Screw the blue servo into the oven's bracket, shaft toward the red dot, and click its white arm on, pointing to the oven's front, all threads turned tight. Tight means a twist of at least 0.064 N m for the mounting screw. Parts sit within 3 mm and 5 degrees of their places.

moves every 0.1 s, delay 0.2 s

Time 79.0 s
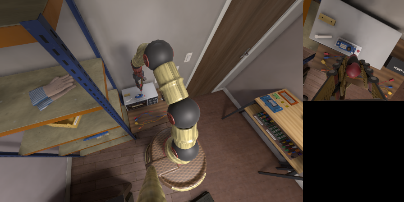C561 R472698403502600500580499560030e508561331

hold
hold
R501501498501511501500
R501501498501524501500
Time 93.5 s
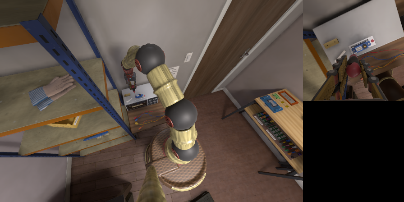C561 R455697397500600500599500516029e500562327

R502498499500441500500
R502498499500441500500
R502498498500441500500
R502498498500441500500
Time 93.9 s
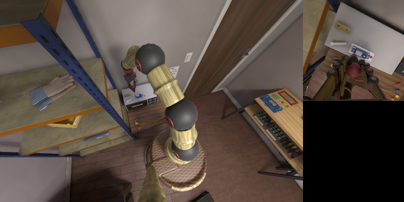C561 R455696397500600501552499585029e500562327

R502498499500441500500
R502499499499441500500
R502499499499441500500
R502498500500441500500
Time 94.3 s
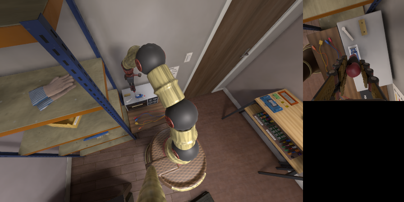C561 R455696397500600501469499595029e501562327

R502497500501443500500
R502498499500455500500
R501498498500470500500
R501498499500485500500
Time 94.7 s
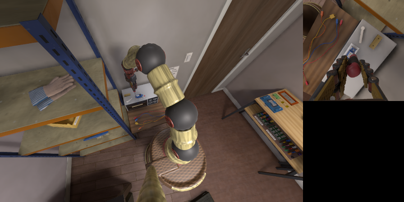C561 R456696397500600501409500541029e501562326

hold
hold
R502499500500500501500
R503499501499499501500
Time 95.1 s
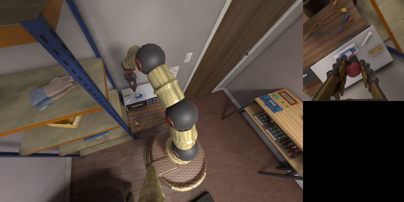C561 R456696397500600501403500523029e501562327

R503502500
R502504499500502500500
R501503499501512500500
R501501499500525500500
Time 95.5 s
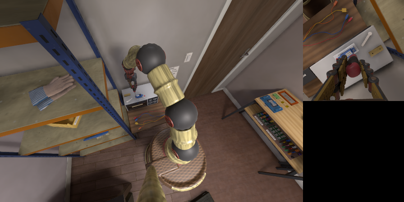C561 R456697397499600500403499523029e501562327

R501501499500540500500
R501502499500553500500
R501502498500559500500
R501502498501560500500
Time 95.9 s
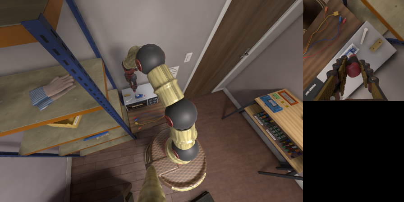C561 R456697398500600500421500561029e500563328

R501501498501559500500
R501501498500559500500
R501501499500560501500
R501501499500560501500
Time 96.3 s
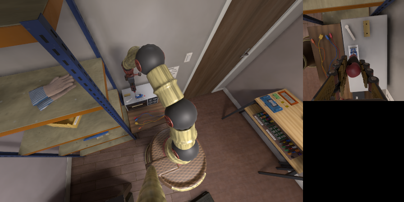C561 R455698398500600501495499600029e500563328

R501501499500560501500
R501501499500559501500
R501501499500559501500
R501501499501560501500
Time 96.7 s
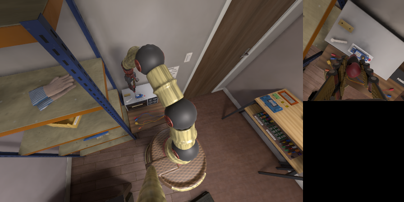C561 R455698398501600500573500568029e500563328

R501501499501560501500
R501501499500560501500
R502501499500560501500
R502501499501559501500
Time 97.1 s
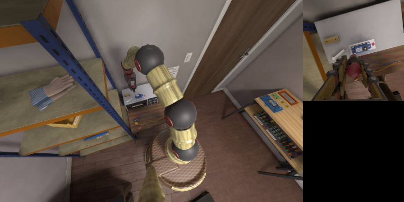C561 R455698398501600500598499478029e499564328

R502501498501559501500
R501501499501560501500
R501501499501560501500
R502501499501557501500
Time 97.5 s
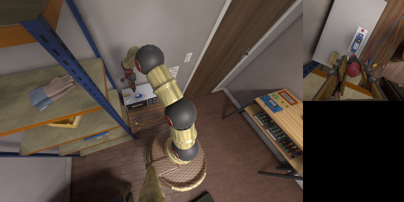C561 R455698398501600499556499417029e500564328

R502501499501545501500
R502500499501531501500
R501497499501516501500
R501493499501504501500
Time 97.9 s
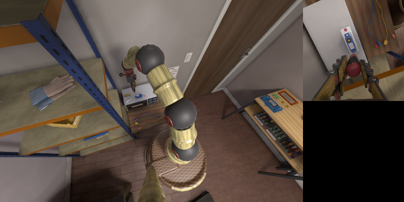C561 R456698398500600499487499401029e500563329

R501493499501489501500
R501494499501475501500
R502498498500460500500
R501498499500448500500
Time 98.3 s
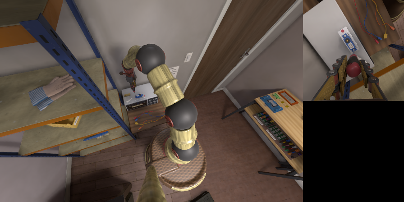C561 R456697398500600500490500401029e501562327

R501499499499442500500
R501498499500441500500
R501498498500441500500
R501497498500441501500
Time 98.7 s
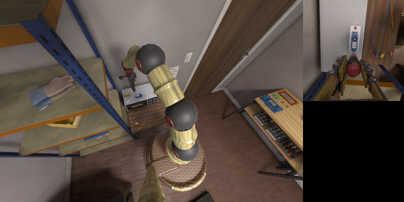C561 R455697398500600500561500421029e500562327

R501498498500441500500
R502498499500441500500
R502499498500441500500
R502498499499441500500
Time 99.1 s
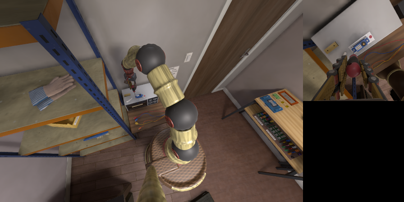C561 R455696397500600500600500495029e500562327

R502498499500441500500
R501498499500441501500
R502498498500441501500
R502498498500441500500
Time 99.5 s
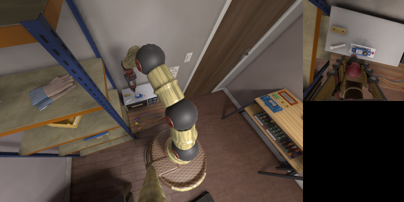C561 R456696397500600500569500573029e501562327

R502498499500441500500
R502498499500441500500
R502498500500441501500
R502498499500441501500
